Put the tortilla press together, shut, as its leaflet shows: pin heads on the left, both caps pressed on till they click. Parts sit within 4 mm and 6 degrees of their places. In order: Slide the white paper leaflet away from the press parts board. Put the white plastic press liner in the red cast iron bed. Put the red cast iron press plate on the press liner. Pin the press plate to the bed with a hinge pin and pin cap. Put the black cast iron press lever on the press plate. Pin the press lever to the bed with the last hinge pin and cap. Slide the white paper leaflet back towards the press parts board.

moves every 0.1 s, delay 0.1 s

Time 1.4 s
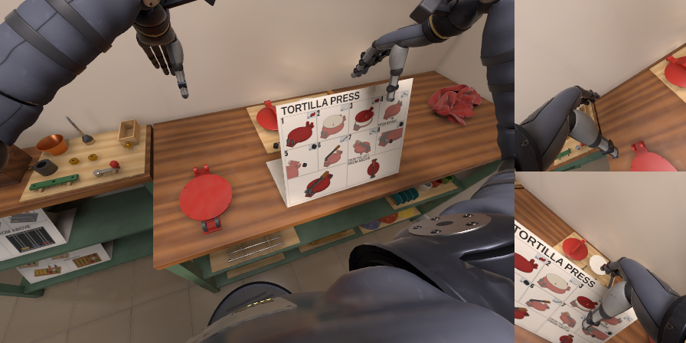C552 R566559363500600500464500593096t515488623i521606624m504606625r487607622l472604602e616564297 L450558365500600500536500407096t515512623i521394624m504394625r487393622l472396602e404539290 E478553

hold
E510494
E535479
E563463
E579453
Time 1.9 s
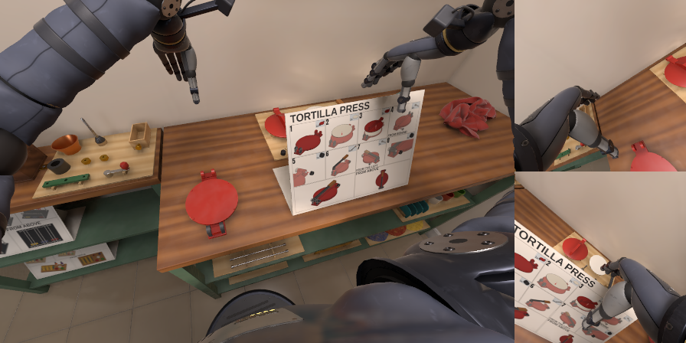C548 R582560352500600500475500597096t515488623i521606624m504606625r487607622l472604602e623565281 L466559368500600500524500403096t515512623i521394624m504394625r487393622l472396602e411540299 E485549

E572457
E547472
hold
hold
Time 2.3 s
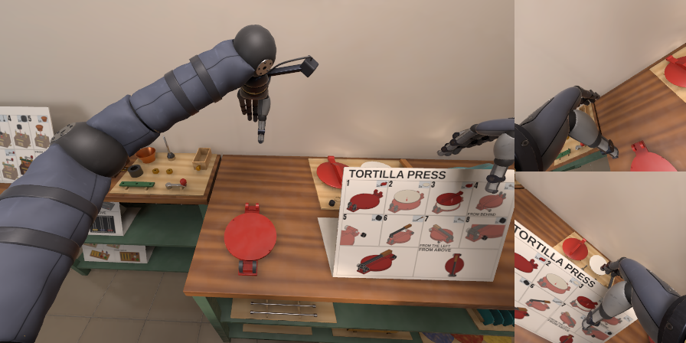C540 R609563325500600500500500600096t515488623i521606624m504606625r487607622l472604602e631568246 L501562369500600500500500400096t515512623i521394624m504394625r487393622l472396602e431543316 E500540

hold
hold
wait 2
R491496491
R482493482e501498495
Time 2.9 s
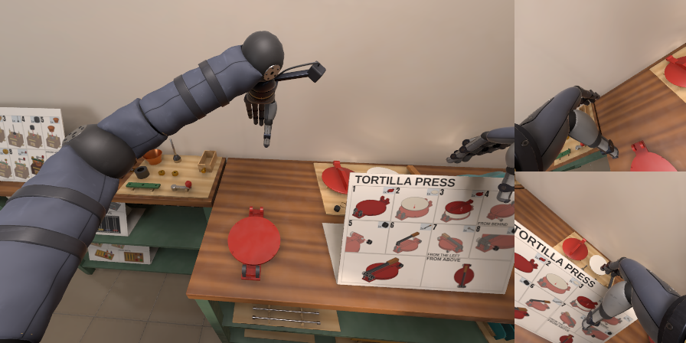C539 R609563323500600500501500600096t515488623i521606624m504606625r487607622l472604602e631569244 L502562369500600500499500400096t515512623i521394624m504394625r487393622l472396602e432543316 E500540

R479492479e502494492
R482492482e502493494
R490495490
R497499497
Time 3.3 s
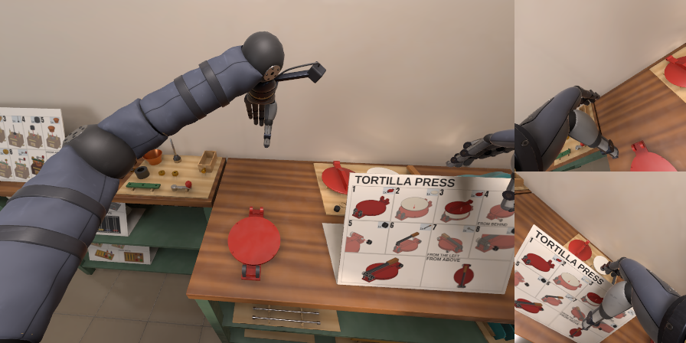C539 R601560316500600501501499600096t515488623i521606624m504606625r487607622l472604602e632567242 L502562369500600500499500400096t515512623i521394624m504394625r487393622l472396602e432543316 E500540

hold
hold
hold
Re498508507
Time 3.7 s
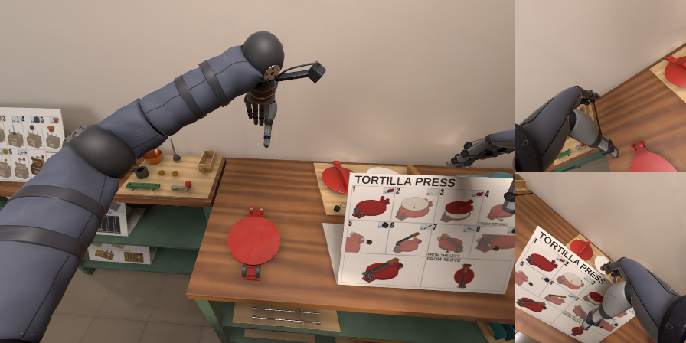C539 R601560315500600500501500600096t515488623i521606624m504606625r487607622l472604602e632567242 L502562369500600500499500400096t515512623i521394624m504394625r487393622l472396602e431543316 E500540

Re495515516
Re493518520
Re491518522
Re490517523
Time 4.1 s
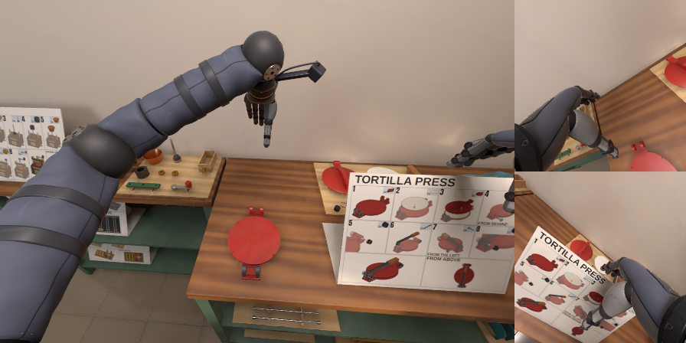C539 R601560315500600500501500600096t515488623i521606624m504606625r487607622l472604602e630572248 L502562369500600500499500400096t515512623i521394624m504394625r487393622l472396602e432543316 E500540

Re492511517
hold
hold
hold
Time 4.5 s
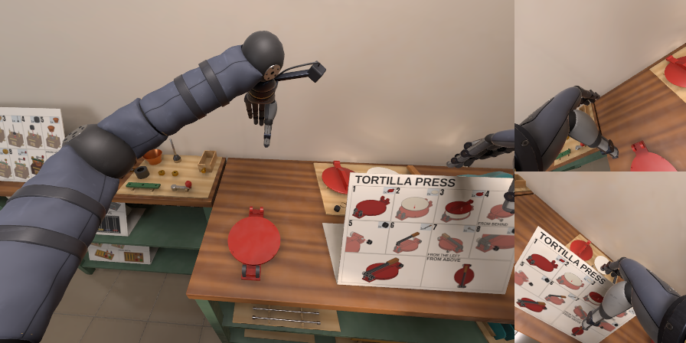C539 R601560315500600500501500600096t515488623i521606624m504606625r487607622l472604602e627577255 L502562369500600500499500400096t515512623i521394624m504394625r487393622l472396602e432543316 E500540

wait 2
Lm500502500
Li498500500m500519499r500511501l500502501
Li496500500m500544485r500542494l502524507
Li495500500m502556462r502564467l506554496
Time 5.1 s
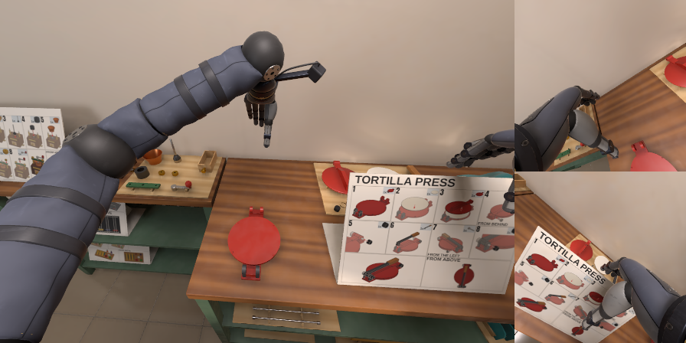C539 R601560315500600500501500600096t515488623i521606624m504606625r487607622l472604602e627577255 L502562369500600500499500400093t515512623i519394624m504415623r487408622l472401605e432543316 E500540

Lm502543456r503552448l507562468
Li498500500m502519468r502525453l504539454
Ll501512464
Lm500501494l500500483
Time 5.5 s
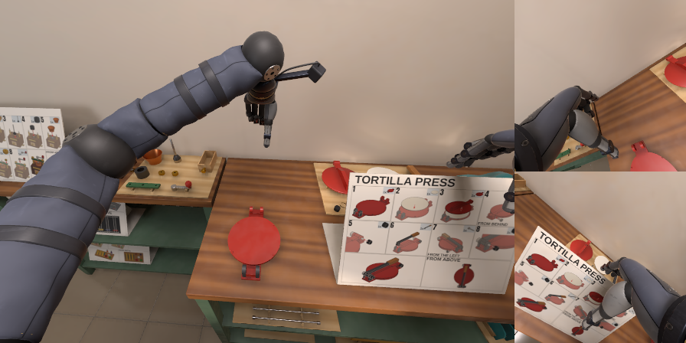C539 R601560315500600500501500600096t515488623i521606624m504606625r487607622l472604602e627577255 L502562369500600500499500400072t515512623i516395624m506456579r490460569l478461566e432543316 E500540

Lt500499500i500501500m500500495r500500497l501500495
R494496508498503504500e505486498 L492498493499499497500t500491501i500509501l501500497
R485491521496508510500e508469501 L480496483497497493500t500488501i500511501
R480487529494512514500e500473520 L471495476495496490500t500485501i500515501
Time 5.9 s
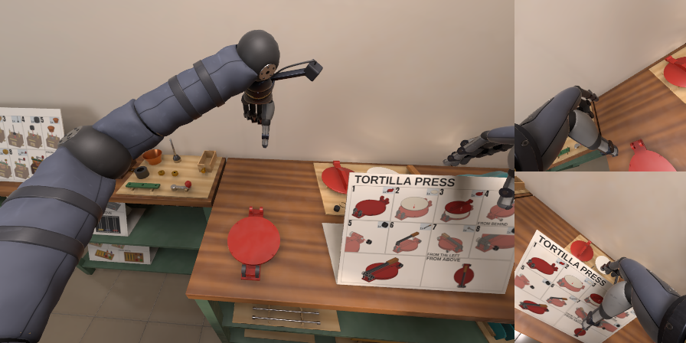C539 R597558320493600497506504600096t515488623i521606624m504606625r487607622l472604602e628570255 L498561365505600498501498400060t515505624i516403625m506456574r490460566l479461560e425545316 E500540

R476485533493514516500e489484539 L467494473494495488500t499487500i499514500
R474485537493514517500e486484540 L465494471493495488500t499487500i499513500e457507488
R472484541492516519500e486479536 L462494467493495487500t500486500i500512500e449504482
R470482543491518521500e485475534 L458492462492494485500t500487500i500512500e446508477
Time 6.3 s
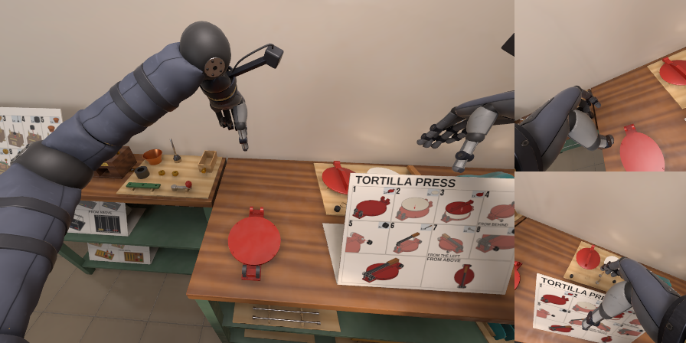C539 R586552335465593490525520595096t515488623i521606624m504606625r487607622l472604602e624562271 L484559352524597491508488401036t515489624i515419625m506456574r490460566l479461560e406549310 E500540

R468480544491519522500e484474530 L455491459491493483500t500498500i500503500
R467481545491519522500 L454492459491493483500t501487498i501514498m500500498r500499498l500500498
R467482546491519523500 L454493460491494484500t500498500i500503500m501500500r500499500l500500499
R467483546490519523500 L455493460491494484500t500497500m500500501
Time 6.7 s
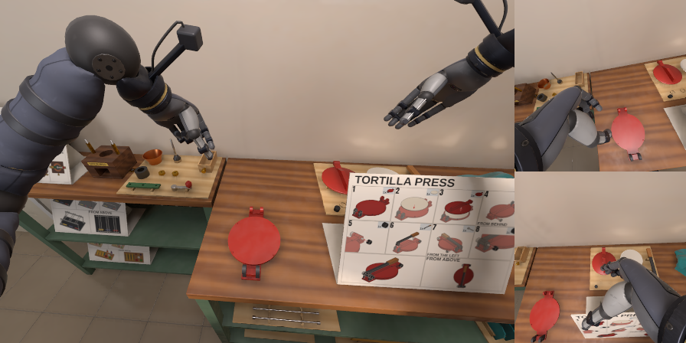C539 R571543356433574492539545580096t515488623i521606624m504606625r487607622l472604602e614554288 L465555334549586483513474404018t515477624i516431624m506457573r490460565l478461559e384555296 E500540

R467483545490519522500e479476520 L455492460491494483500t500494499i500506499m500500501r500500501
R467483544491519522500 L455492459491494483500t500500501i500498500
R469482541492519522500 L457493459492494484500t500501500
R468484539491518521500 L460494462492494485500t500504501
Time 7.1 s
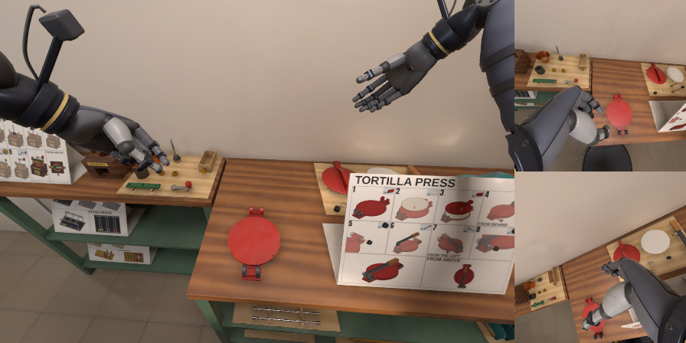C539 R555534376412547504540569560096t515488623i521606624m504606625r487607622l472604602e602546299 L446551317570569480514459410019t515477624i516430625m506457574r490460566l478461559e364559269 E500540

R473487534492516518500 L466494469493495487500
R480490527495512514500 L474495476495497490500
R490494515498507508500 L486496486497498494500
R498498505499503503500 L496498495
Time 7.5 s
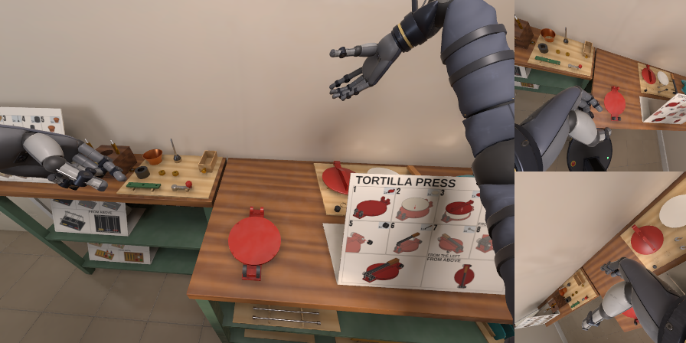C539 R546529388406530516534582547096t515488623i521606624m504606625r487607622l472604602e593544304 L436549307580556480513451414022t515479625i515428625m506457574r490460566l478461559e357552242 E500540

hold
hold
hold
L499499499
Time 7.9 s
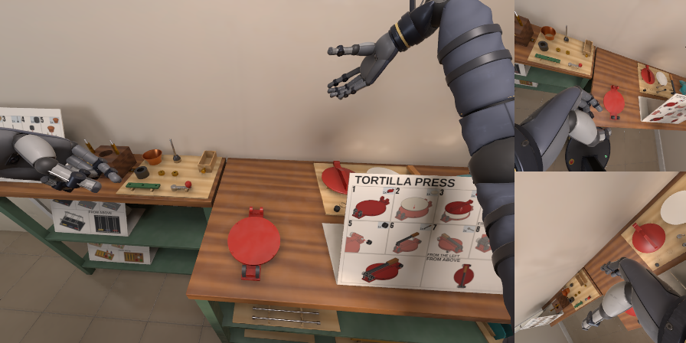C539 R546529389406528518533582546096t515488623i521606624m504606625r487607622l472604602e592543304 L435549306581555479513450414022t515479625i515428625m506457574r490460566l478461559e356549237 E500540

R500499498
R500499498
hold
hold
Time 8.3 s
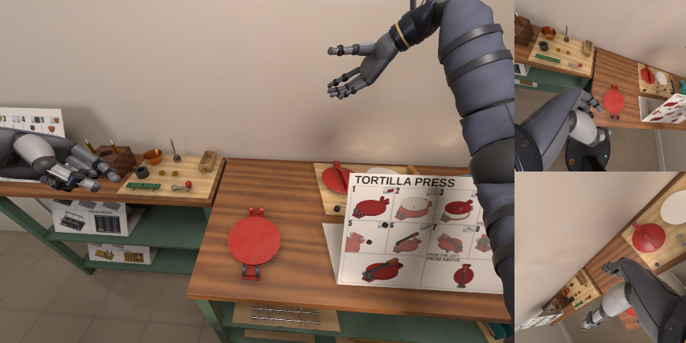C539 R546528388406528518533582546096t515488623i521606624m504606625r487607622l472604602e592543304 L435549306581555479513450414022t515479625i515428625m506457574r490460566l478461559e356549237 E500540

hold
hold
B500500503
B500500509
B500500518
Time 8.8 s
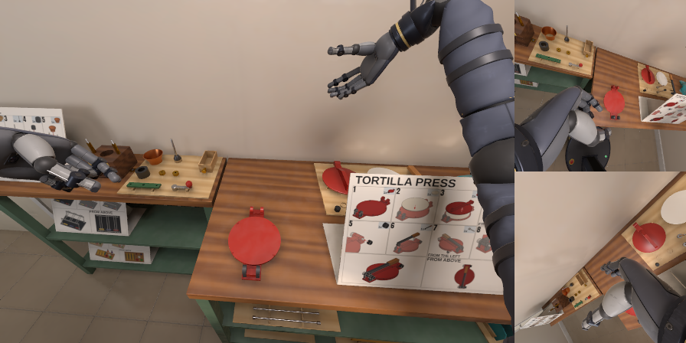C539 R546529388406528518533582546096t515488623i521606624m504606625r487607622l472604602e592543304 L435549306581555479513450414022t515479625i515428625m506457574r490460566l478461559e356549237 E500540

B500500525
R498499500 B500500532
L499500499 B500500538
R499500500 B500500544
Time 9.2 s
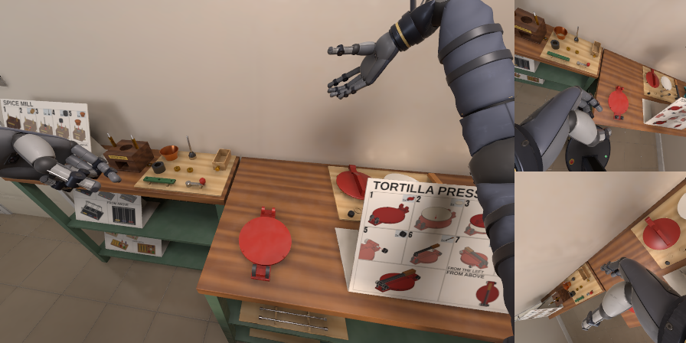C539 R546528388406528518533582546096t515488623i521606624m504606625r487607622l472604602e593543303 L435549306581555479513450414022t515479625i515428625m506457574r490460566l478461559e356549239 E500540

R499500500 B500500550
B500500556
L499500500 B500500562
B500500566
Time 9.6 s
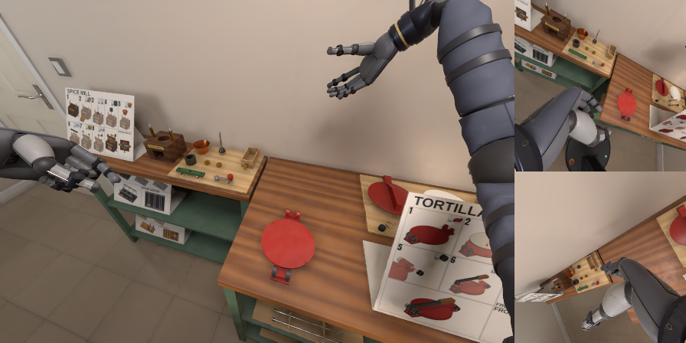C539 R545529388406528518533582546096t515488623i521606624m504606625r487607622l472604602e592543304 L435549306581555479513450414022t515479625i515428625m506457574r490460566l478461559e356549237 E500540

L499500499 B500500570
B500500573
R499499499 B500500576
B500500579
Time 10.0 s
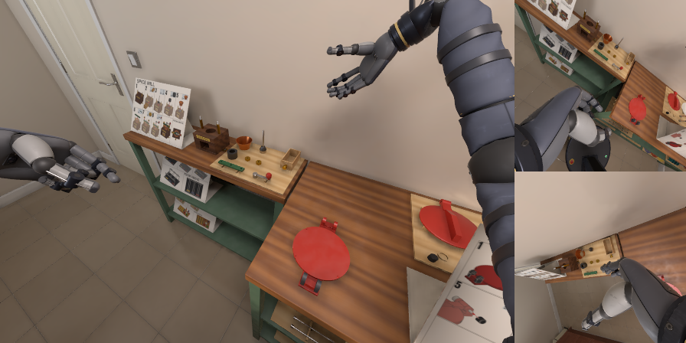C539 R545528388406528518533582546096t515488623i521606624m504606625r487607622l472604602e592543305 L435549306581555479513450414022t515479625i515428625m506457574r490460566l478461559e356548237 E500540

R499500500 B500500581
B500500582
B500500582
B500500582
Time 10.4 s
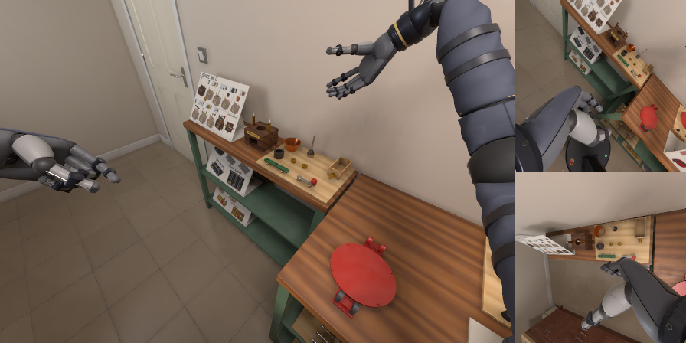C539 R545529389406528518533582546096t515488623i521606624m504606625r487607622l472604602e592543305 L435549306581555479513450414022t515479625i515428625m506457574r490460566l478461559e356548236 E500540

B500500581
B500500580
B500500577
B500500574
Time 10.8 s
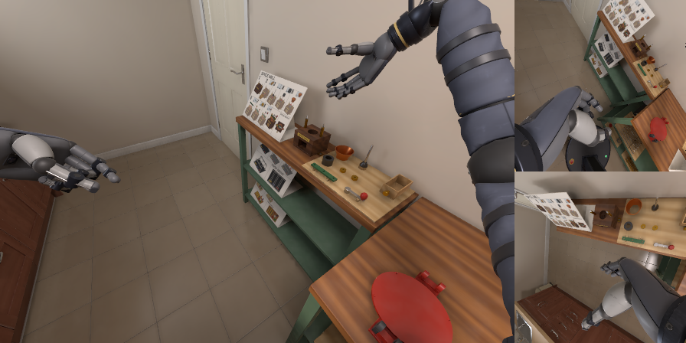C539 R545529389406528518533582546096t515488623i521606624m504606625r487607622l472604602e594543302 L435549306581555479513450414022t515479625i515428625m506457574r490460566l478461559e357548241 E500540

B500500571
B500500567
R501499499 B500500562
B500500557
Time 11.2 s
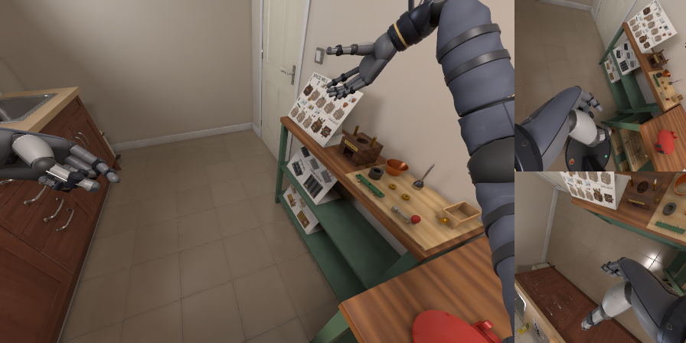C539 R545528389406528518534582546096t515488623i521606624m504606625r487607622l472604602e592543305 L435549306581555479513450414022t515479625i515428625m506457574r490460566l478461559e356548237 E500540

B500500552
R502500500 B500500546
B500500539
L501500500 B500500533
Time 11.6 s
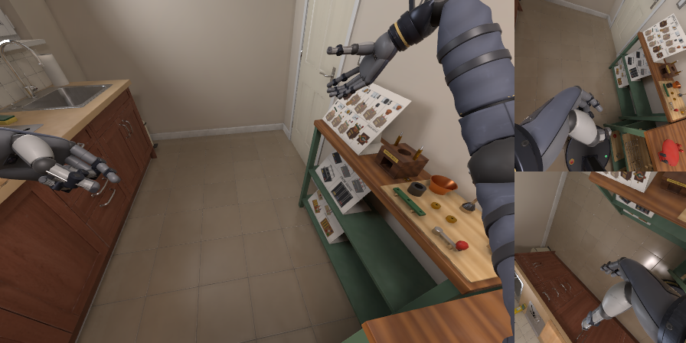C539 R545528389406528518534582546096t515488623i521606624m504606625r487607622l472604602e592543305 L435549306581555479513450414022t515479625i515428625m506457574r490460566l478461559e356548237 E500540

B500500526
R501500499 B500500519
B500500511
R502500500 L502500501
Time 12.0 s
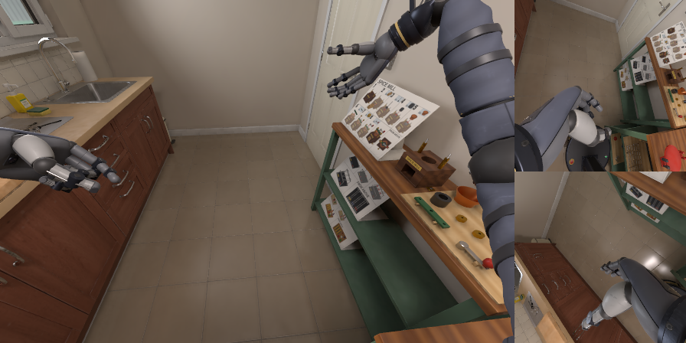C539 R546528388406528518534582546096t515488623i521606624m504606625r487607622l472604602e592543304 L435549306581555479513450414022t515479625i515428625m506457574r490460566l478461559e356549237 E500540

R502500500 B495500501
L501499500 B485500500
B474500499
L499498494 B465500499
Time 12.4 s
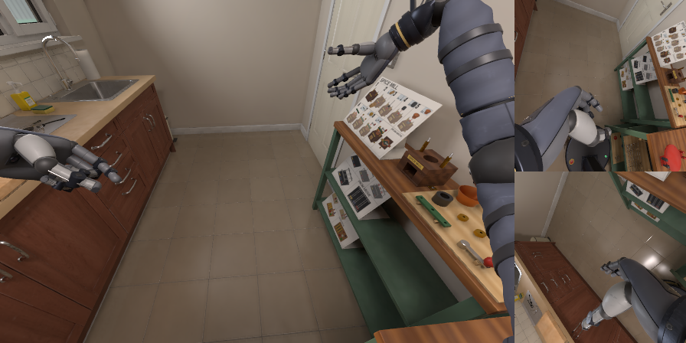C540 R546529388406528518533583546096t515488623i521606624m504606625r487607622l472604602e592543303 L435549306581555479512449415022t515479625i515428625m506457574r490460566l478461559e356549236 E500540

B456500500
B449500500
B443500500
B438500500
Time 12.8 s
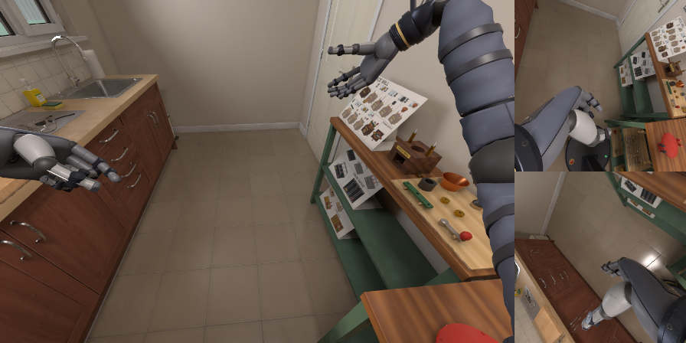C539 R546529388406528518533582546096t515488623i521606624m504606625r487607622l472604602e592543304 L435549306581555479513450414022t515479625i515428625m506457574r490460566l478461559e356549237 E500540

B435500500
B434500499
B435500499
B437500500
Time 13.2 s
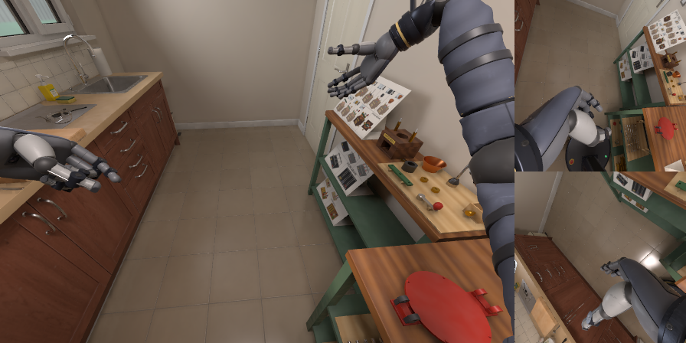C539 R546528388406528518533582546096t515488623i521606624m504606625r487607622l472604602e592543305 L435549306581555479513450414022t515479625i515428625m506457574r490460566l478461559e356549238 E500540

B441500500
B447500500
B454500500
B462500500
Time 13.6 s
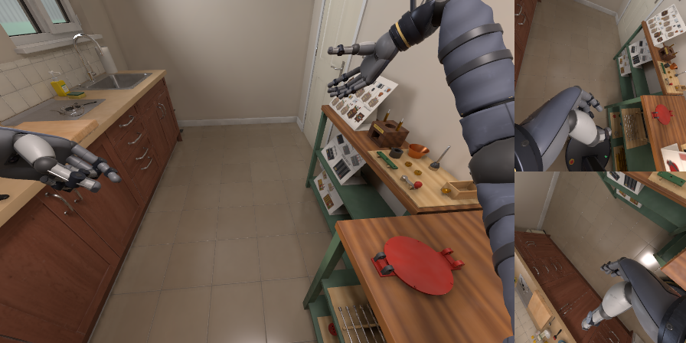C539 R546528388406528518533582546096t515488623i521606624m504606625r487607622l472604602e592543305 L435549306581555480513450414022t515479625i515428625m506457574r490460566l478461559e356549238 E500540

B471500500
B481500500
B491500500
B498500497
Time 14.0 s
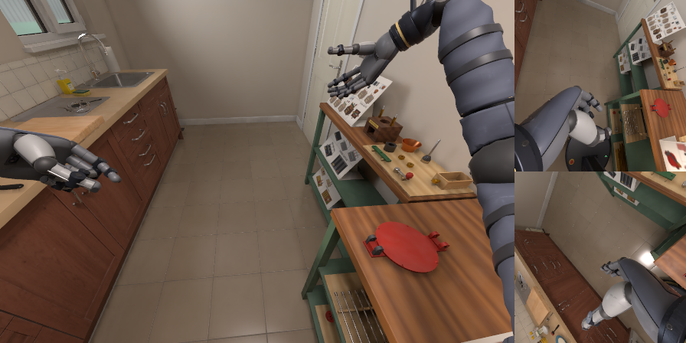C539 R546528388406528518534582546096t515488623i521606624m504606625r487607622l472604602e592543305 L435549306581555480513450414022t515479625i515428625m506457574r490460566l478461559e356549238 E500540

B501500492
B501500485
B500500479
R502499498 L502499498 B500500473
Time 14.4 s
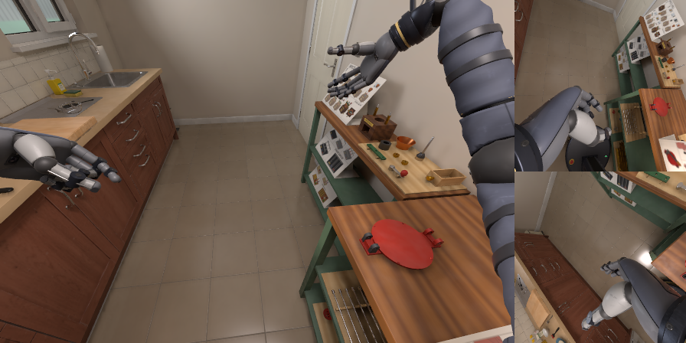C539 R546529388406529518534582546096t515488623i521606624m504606625r487607622l472604602e591543305 L435549306581555479513450414022t515479625i515428625m506457574r490460566l478461559e356549236 E500540

R502499498 B500500466
L501500501 B500500460
R501501501 B500500455
B500500450
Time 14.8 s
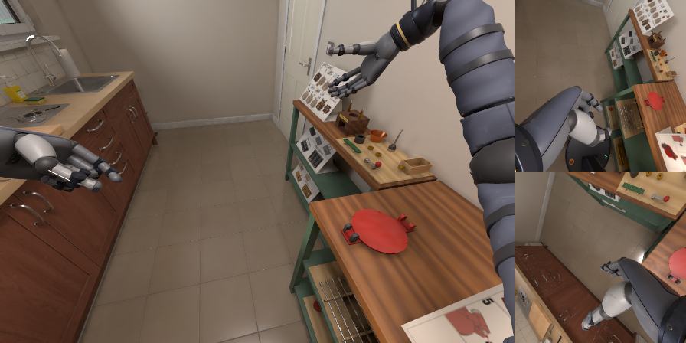C539 R546528388406528518534582546096t515488623i521606624m504606625r487607622l472604602e592543304 L435549306581555479513450414022t515479625i515428625m506457574r490460566l478461559e356549238 E500540

R501500499 B500500445
L501499499500501500500 B500500440
B500500436
R501500500 B500500432
